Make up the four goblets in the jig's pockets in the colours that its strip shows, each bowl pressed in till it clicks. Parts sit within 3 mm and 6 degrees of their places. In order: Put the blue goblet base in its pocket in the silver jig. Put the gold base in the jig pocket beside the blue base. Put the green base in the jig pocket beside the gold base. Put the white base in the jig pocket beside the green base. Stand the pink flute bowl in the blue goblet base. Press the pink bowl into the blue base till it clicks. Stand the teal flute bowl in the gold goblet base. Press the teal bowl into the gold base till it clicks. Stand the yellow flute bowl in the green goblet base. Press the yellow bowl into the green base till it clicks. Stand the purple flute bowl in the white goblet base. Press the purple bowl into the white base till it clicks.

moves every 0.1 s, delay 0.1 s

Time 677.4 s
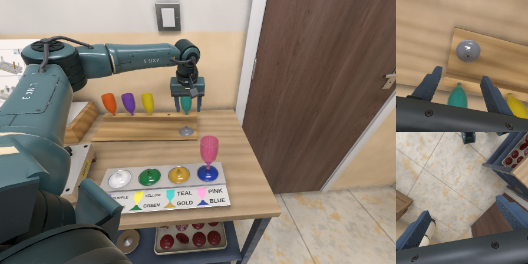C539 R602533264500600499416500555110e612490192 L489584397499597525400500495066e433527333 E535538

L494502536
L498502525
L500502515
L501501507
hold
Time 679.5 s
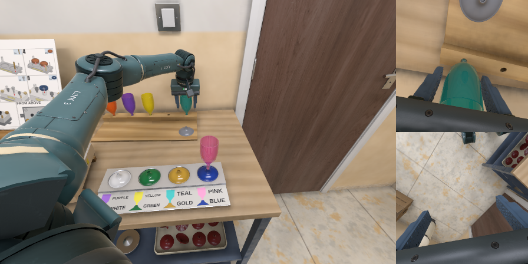C539 R602533264500600499416500555110e612490191 L487596416498596526400500495058e448535338 E535538

hold
hold
hold
hold
L500496500500500500497
L500490500
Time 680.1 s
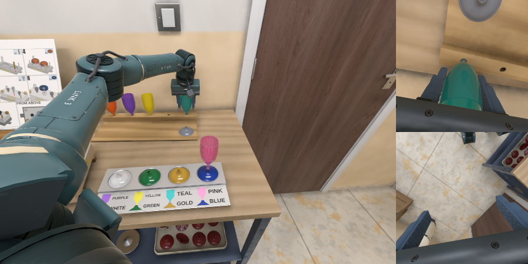C539 R602533264500600499416500555110e612490191 L487595416498596526400499495050e448535338 E535538

L500481500
L500476497
L500480486
L501487474
L500494461
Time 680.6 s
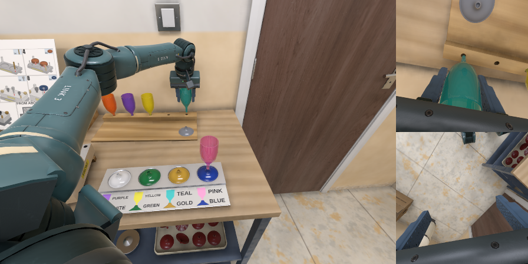C539 R602533264500600499416500555110e612490191 L487586408498596527400499495050e442530336 E535538

L501497453
L499499449e465494488
L498500448e469496488
L496501447499499499500e470498487
L495501448499498499500e472501487
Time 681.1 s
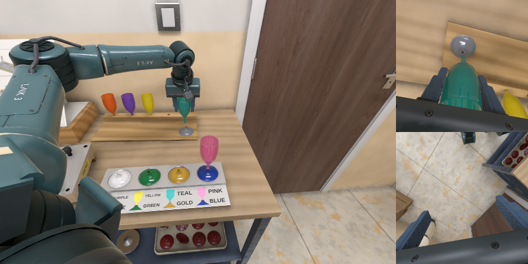C539 R602533264500600499416500555110e612490192 L487585385498596527400500495050e424527330 E535538

L494501448499497500500
L494502448499497500500
L495502448
L497502448499499500500
L499502448
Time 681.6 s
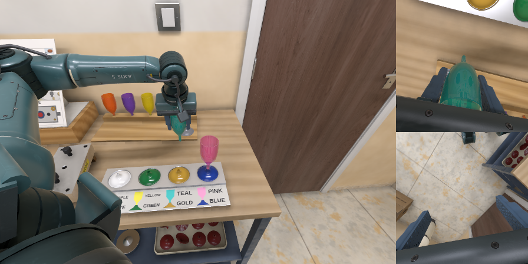C539 R602533264500600499416500555110e612490192 L485586354498596527400500491050e413530323 E535538

L501503450
L501503457
L502503465
L502502476
L501501485
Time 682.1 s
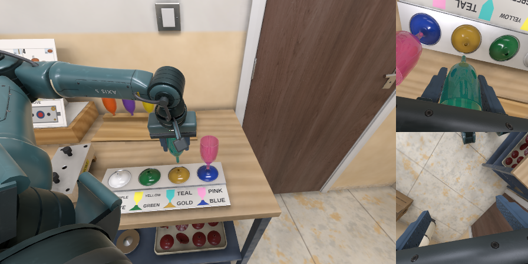C539 R602533264500600499416500555110e612490192 L485587337498596526400500491050e411531323 E535538

hold
L500500498
hold
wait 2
L502501497
L502503495
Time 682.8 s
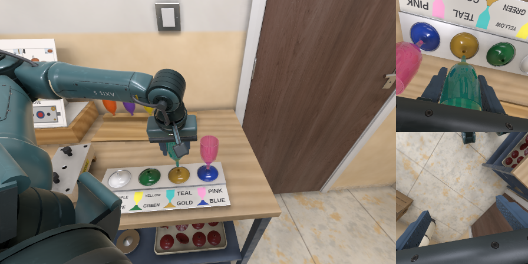C539 R602533264500600499416500555110e612490191 L486587335498597526400500491050e412530323 E535538

L502505496
L501506499
L500507500e500498500
L500506500
hold
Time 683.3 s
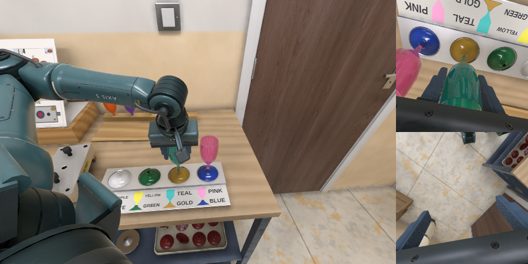C539 R602533264500600499416500555110e612490192 L486590334498597526400500491050e412530323 E535538

hold
hold
L500500500500500500510
hold
hold
hold
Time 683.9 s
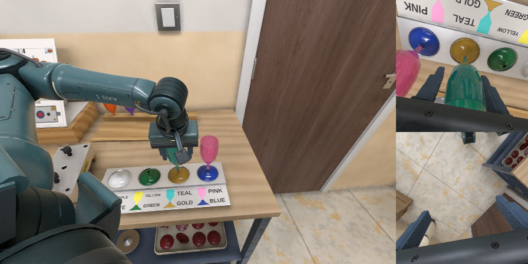C539 R602533264500600499416500555110e612490191 L486590334498597526400500491060e412530323 E535538

L500501500499500500500
L500502500498500499500
L500504499495500499500
L500506498492500499500
L500507498489499499500
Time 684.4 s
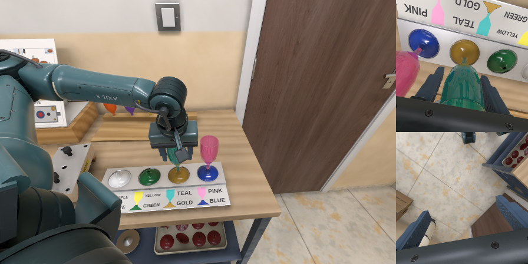C539 R602533264500600499416500555110e612490191 L486592333499598519400501491060e412531323 E535538

L500508497487499499500
L500508497488500499500
L500505498491500499500
L500504499494500500500
L500506499496500500500
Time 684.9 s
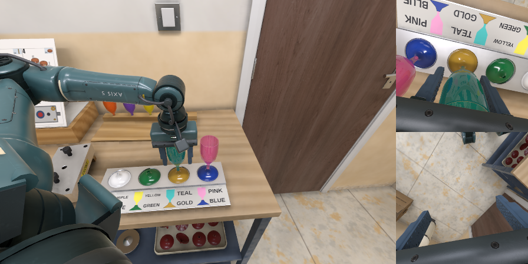C539 R602533264500600499416500555110e612490192 L486595332500600501400500490060e411532323 E535538

L500507499
L499508500
L499509500
L498512500
L498516500
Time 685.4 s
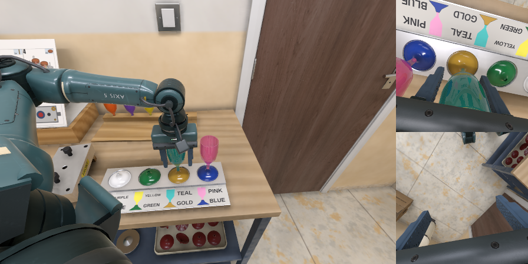C539 R602533264500600500416500555110e612490192 L486597333501600501400501490060e411533324 E535538

L497519500
L497520499
hold
hold
hold
L497515499499500501507
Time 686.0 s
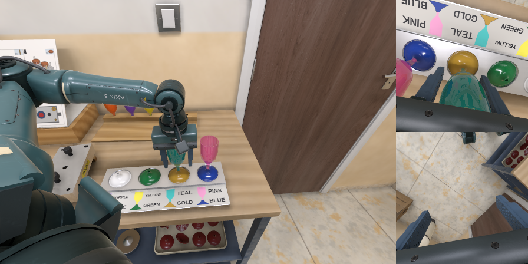C539 R602533265500600500416500555110e612490192 L486597333501600501400501490061e411533324 E535538

L498510500
L499498501
L499486505
L499481522
L497483538e503492501
